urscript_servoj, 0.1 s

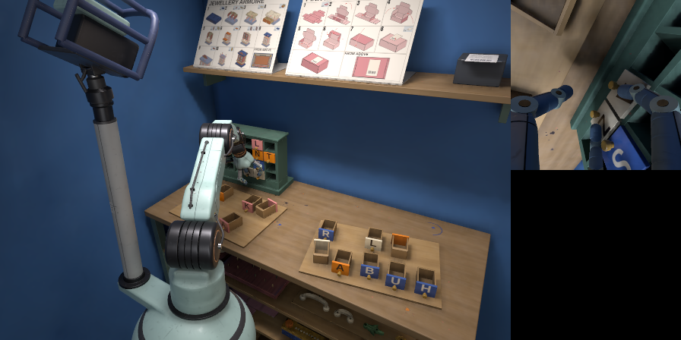R joints -29 58 55 -20 44 42, 669 328 96, 38 0 -92, 92 -2 38, 70, tips 0 -44 147, 37 20 147, -38 22 147. Torso joints 307. Base. Camera -458 -532 871, 71 52 -47, 56 -82 -6
servoj([-0.5135, 1.0048, 0.9683, -0.3407, 0.7660, 0.7311])
rq_move(129)
set_thumb([0.000, -0.044, 0.147])
set_index([0.037, 0.020, 0.147])
set_middle([-0.038, 0.022, 0.147])
set_torso([0.307])
set_base([0.000, 0.000, 0.0000])

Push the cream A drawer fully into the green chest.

servoj([-0.5339, 0.9432, 1.0964, -0.3787, 0.7120, 0.7960])
rq_move(126)
set_thumb([0.000, -0.043, 0.147])
set_index([0.038, 0.024, 0.147])
